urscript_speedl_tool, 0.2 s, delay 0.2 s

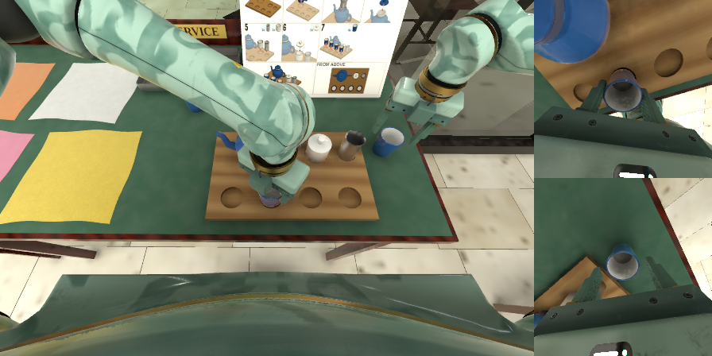R 305 379 312, 0 100 -1, 91 0 -42, 77. L 9 387 169, 0 100 1, 82 1 -57, 57. Base. Head 0 63. Camera 1270, 0 89 45, 100 0 0

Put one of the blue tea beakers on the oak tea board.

speedl(in_tool([-0.001, 0.002, 0.031, 0.00, 0.00, 0.00]), a=5) # right
rq_move(77) # right
speedl(in_tool([-0.001, 0.003, 0.013, 0.00, 0.00, 0.00]), a=5) # left
rq_move(134) # left
set_base([0.000, 0.000, 0.00])
set_head([0.00, 0.00])
